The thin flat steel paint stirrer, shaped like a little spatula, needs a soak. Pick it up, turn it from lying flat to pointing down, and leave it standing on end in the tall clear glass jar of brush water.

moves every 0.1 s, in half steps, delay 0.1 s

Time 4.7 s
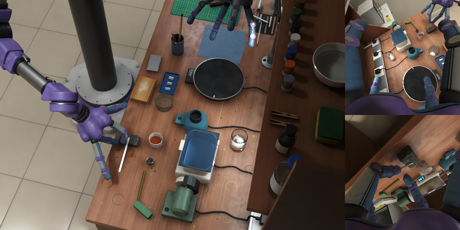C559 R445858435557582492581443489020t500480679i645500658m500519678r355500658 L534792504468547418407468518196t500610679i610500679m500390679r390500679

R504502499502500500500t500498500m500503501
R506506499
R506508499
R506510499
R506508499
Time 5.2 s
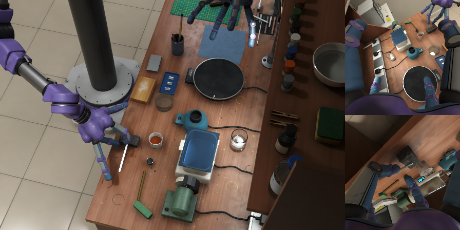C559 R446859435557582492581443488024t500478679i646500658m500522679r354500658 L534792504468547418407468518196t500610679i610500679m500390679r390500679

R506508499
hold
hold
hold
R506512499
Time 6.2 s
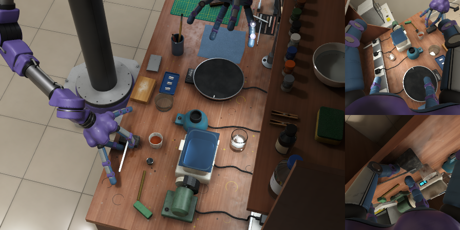C559 R450865434557582492581443489024t500478679i646500658m500522679r354500658 L534792504468547418407468518196t500610679i610500679m500390679r390500679

R502504500
hold
Rt500498501
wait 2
R500498500t500503501m500494500
R498494500502500498500t500504501
R498494500t500505500
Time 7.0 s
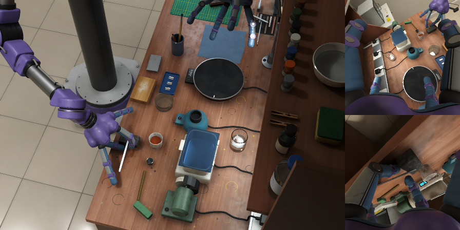C559 R450865434557582492581442488018t500481679i646500658m500519680r354500658 L534792504468547418407468518196t500610679i610500679m500390679r390500679

Rt500506499m500493499
Rt500505500m500494500
Rt500505500m500494499
Rt500504500m500494499
Rm500498500
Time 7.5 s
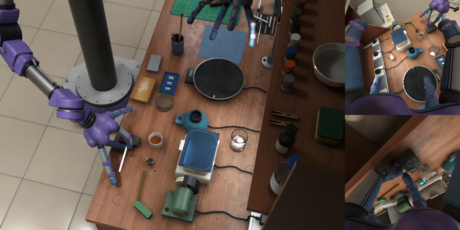C559 R450865434557581492581442488004t500488679i646500658m500512679r354500658 L534792504468547418407468518196t500610679i610500679m500390679r390500679

Rt500503498i499500501m500494497r501500501
Rt500503497i493500506m500493495r507500506
Rt500504498m500492496
Ri492500506m500495498r508500506
Ri492500506r508500506
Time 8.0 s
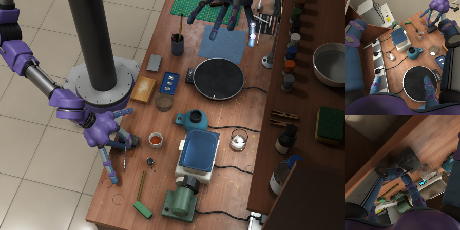C559 R450865434557581492581442488000t500490678i639500663m500509678r361500663 L534792504468547418407468518196t500610679i610500679m500390679r390500679

Ri492500505r508500505
Ri492500505r508500505
Ri493500504m500495497r507500504
hold
hold
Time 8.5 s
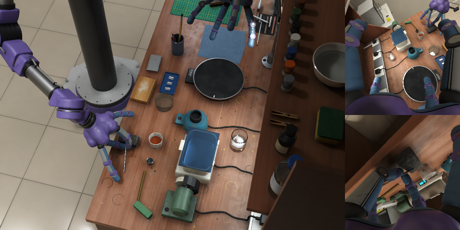C559 R450864434558581492581442488000t500491678i628500670m500509678r372500670 L534792504468547418407468518196t500610679i610500679m500390679r390500679

R500484500
R502468502m500496498
R509450506502504500500i501500500r499500500
R521442514506510499500t500502499i502500499m500497499r498500499
R537436521509516496500i503500498r497500499
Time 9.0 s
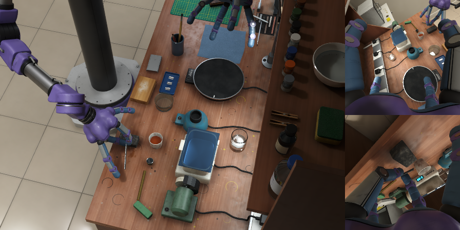C559 R452855436558581492580442484000t500491678i629500670m500509679r371500670 L534792504468547418407468518196t500610679i610500679m500390679r390500679

R549436529511520496500i503500498r497500498
R558442533513524495500
R563450536515528495500i502500499r498500499
R568456535517530494500
R573460536517530494500
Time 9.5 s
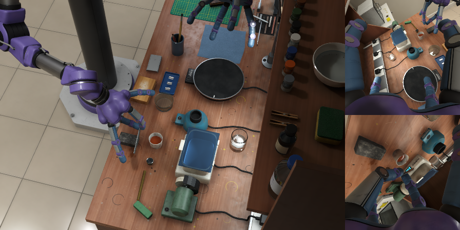C559 R467841444559580488571442459000t500490678i632500668m500509679r367500668 L534792504468547418407468518196t500610679i610500679m500390679r390500679

R575462536520532496500i501500499r499500499
R575464538520534496500r498500498
R579466537520536496500
R581470536522538496500i501500499r500500499
R585470534522542496500
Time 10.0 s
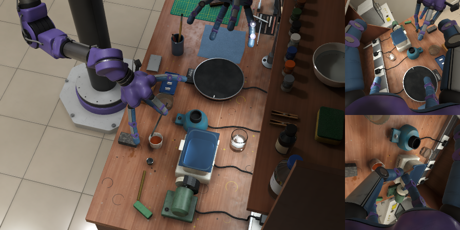C559 R490831454557580484547451427000t500490678i633500667m500509679r366500667 L534792504468547418407468518196t500610679i610500679m500390679r390500679

R584472532522544496500
R585472527521544494500
R586474521523546491500
R588474508522548489500
R585476497520548490500
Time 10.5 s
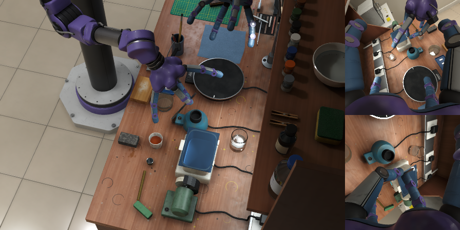C559 R513824458555580477508467406000t500490678i633500667m500509679r367500667 L534792504468547418407468518196t500610679i610500679m500390679r390500679

R585480485518548486500
R585482474517548484500
R583488465514548481500
R581492457512548477500
R575502456509544476500
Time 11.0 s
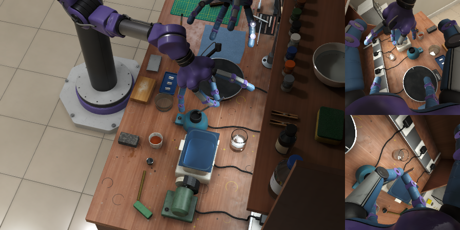C559 R533820451554577466467482407000t500490678i633500667m500509679r367500667 L534792504468547418407468518196t500610679i610500679m500390679r390500679

R569508457507538474500
R557516462503534473500
R550520465498530472500
R544520468496524472500
R541520471494522473500
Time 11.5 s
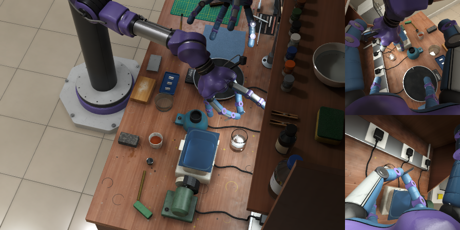C559 R548823441558565452439496421000t500490678i633500667m500509679r367500667 L534792504468547418407468518196t500610679i610500679m500390679r390500679

R532514477493518475500
R525512483494512481500
R515508483495508487500m499498498r499500500
R508506488498506490500
R503502495499504494500
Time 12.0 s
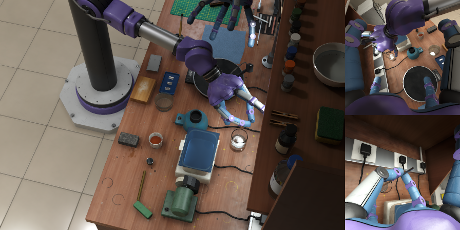C559 R555825436562553442430504429000t500491678i633500667m500509679r365500666 L534792504468547418407468518196t500610679i610500679m500390679r390500679

hold
hold
hold
R496514499500502502500
R492526500501504506500
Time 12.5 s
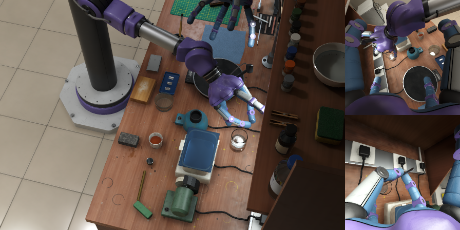C559 R554827436561554442429504430000t500491678i633500667m500509678r366500667 L534792504468547418407468518196t500610679i610500679m500390679r390500679

R489534504502506510500
R486532509502506512500
R483532518507506513500
R480528522511506514500
R479524527513506516500
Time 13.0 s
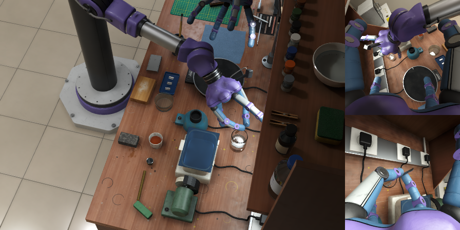C559 R550835439552562442426500433000t500491678i633500667m500509678r366500667 L534792504468547418407468518196t500610679i610500679m500390679r390500679

R477520527513506516500
R481518524511506514500
R485518517510506510500
R495520507507504507500
R500524500
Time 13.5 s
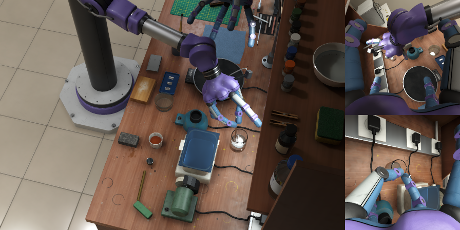C559 R546841445543572446423499437000t500491678i633500667m499509678r366500667 L534792504468547418407468518196t500610679i610500679m500390679r390500679

R502524498502500502500
R504522497
R503514495
R502512498
hold
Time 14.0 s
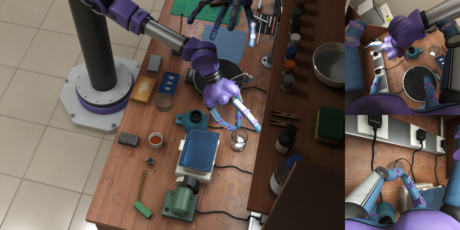C559 R547846444542573447423499437000t500491678i633500667m499509678r366500667 L534792504468547418407468518196t500610679i610500679m500390679r390500679

hold
Rm501497499
hold
hold
R500498500t500501499m500499499
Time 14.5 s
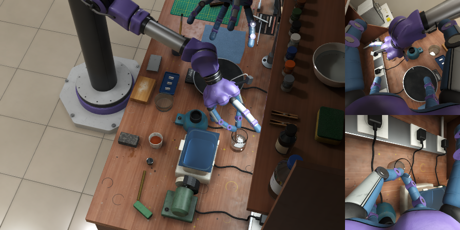C559 R547846444542573447423499437000t500491678i633500667m500509679r366500667 L534792504468547418407468518196t500610679i610500679m500390679r390500679

R498496500t500501500m499500500
Rt500498500m500503500
R500498502t500496500m500504500
R500488502t500488500i503500498m500511499r497500498
R498474502t500484500i508500495m500516500r493500495
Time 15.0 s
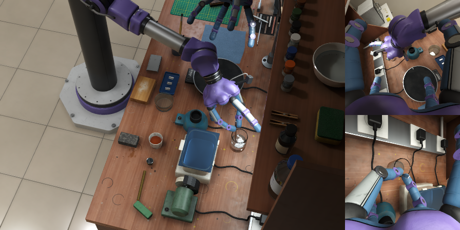C559 R546844444542573447423499437013t500483678i635500666m500515678r364500666 L534792504468547418407468518196t500610679i610500679m500390679r390500679

R495454505i509500494r491500493
R493434507i508500494r492500494
R482424514i504500496r495500495
R471420518i503500497r497500497
R455424521i503500497
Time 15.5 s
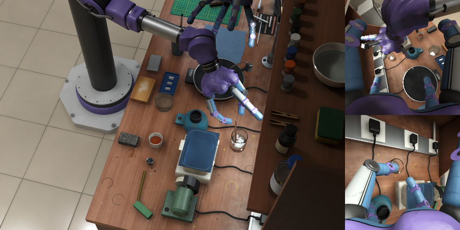C559 R543828447543573447423499437034t500473678i642500661m500527679r356500659 L534792504468547418407468518196t500610679i610500679m500390679r390500679

R446432524i503500497
R447450521
R460468514
R477486509i503500497
hold
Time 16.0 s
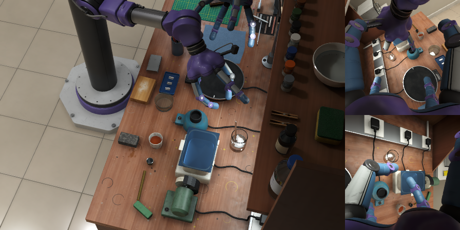C559 R531816452543573447423499437035t500473678i641500662m500527679r355500658 L534792504468547418407468518196t500610679i610500679m500390679r390500679

Ri503500497
Ri503500497
Ri503500497
Ri507500494
hold
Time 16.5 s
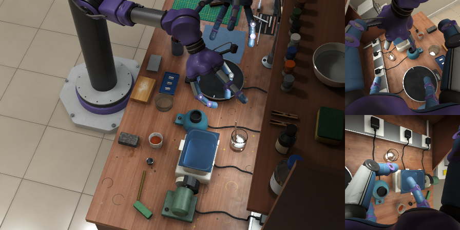C559 R531816452542573447423499437035t500473678i639500664m500527679r355500658 L534792504468547418407468518196t500610679i610500679m500390679r390500679

Ri507500494
hold
hold
hold
hold
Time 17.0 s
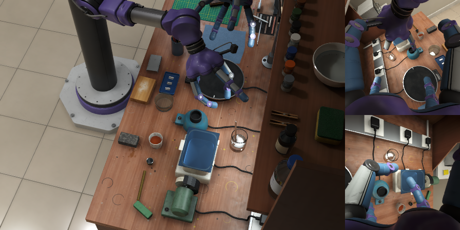C559 R531816452542573447423499437035t500473678i646500658m500527679r355500658 L534792504468547418407468518196t500610679i610500679m500390679r390500679

hold
hold
hold
hold
hold
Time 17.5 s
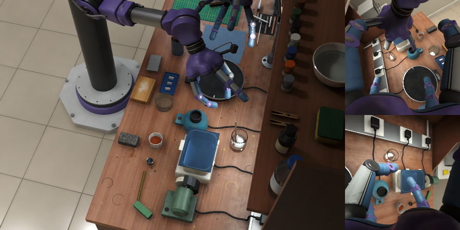C559 R531816452542573447423499437035t500473678i646500658m500527679r355500658 L534792504468547418407468518196t500610679i610500679m500390679r390500679

done
